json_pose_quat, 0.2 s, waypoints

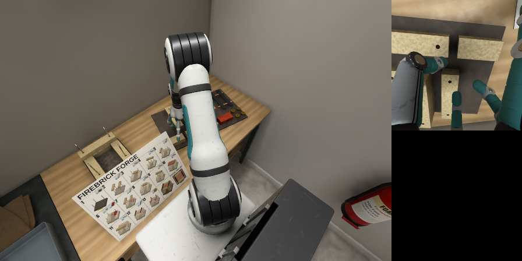R 516 -259 116, 0 1 -100, 90 43 0, 58, tips 0 -37 147, 112 -37 129, 22 30 147, -22 30 147, -113 -37 129. Base. Camera -4 133 900, 43 -43 -80, -70 -71 0
{"arm": {"position": [0.516, -0.259, 0.116], "rotation": [0.001, -0.534, -0.845, -0.003], "gripper": 0.058, "thumb": [0.000, -0.037, 0.147], "index": [0.112, -0.037, 0.129], "middle": [0.022, 0.030, 0.147], "ring": [-0.022, 0.030, 0.147], "little": [-0.113, -0.037, 0.129]}, "base": [0.000, 0.000, 0.000]}

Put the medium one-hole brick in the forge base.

{"arm": {"position": [0.491, -0.304, 0.102], "rotation": [0.003, -0.652, -0.759, 0.001], "index": [0.113, -0.037, 0.129], "ring": [-0.021, 0.030, 0.146]}}
